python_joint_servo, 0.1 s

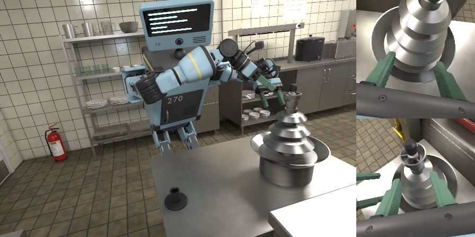R joints 123 6 -71 82 -108 65 24, 588 141 387, 44 60 -66, 81 -59 1, 46. L joints 84 62 -42 132 -121 77 40, 521 251 276, 67 -23 -71, -33 -94 0, 65. Torso joints 378. Base. Camera 1120 -456 568, -87 35 -35, 41 91 -10
right.servo_j([2.144, 0.104, -1.235, 1.435, -1.887, 1.140, 0.419])
right.gripper.move(0.046)
left.servo_j([1.468, 1.090, -0.737, 2.295, -2.112, 1.351, 0.703])
left.gripper.move(0.065)
torso.move(0.378)
base.move(0.000, 0.000, 0.000)

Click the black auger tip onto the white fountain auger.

right.servo_j([2.146, 0.228, -1.233, 1.628, -1.870, 1.170, 0.494])
left.servo_j([1.478, 1.092, -0.743, 2.296, -2.109, 1.352, 0.706])
torso.move(0.377)
